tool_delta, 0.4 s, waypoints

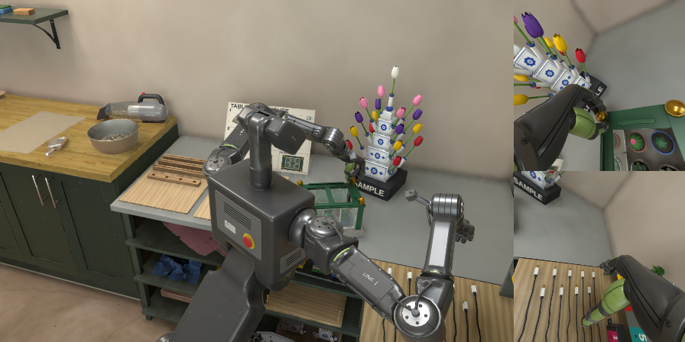R 515 811 900, 0 100 0, 74 0 67, 96, tips 15 -12 123, 21 106 124, 4 106 125, -13 107 122, -28 104 102. L 360 897 1372, 0 100 1, -90 0 -44, 18, tips 15 -30 125, 24 -63 125, 6 -63 126, -10 -42 58, -22 -41 53. Base. Camera 1065, -1 53 85, 100 1 0

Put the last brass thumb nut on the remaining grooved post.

R500500500500500500500t500500500 L500499500500500578484t500494499i500503499m500503499r500500501l501501501 B501500500
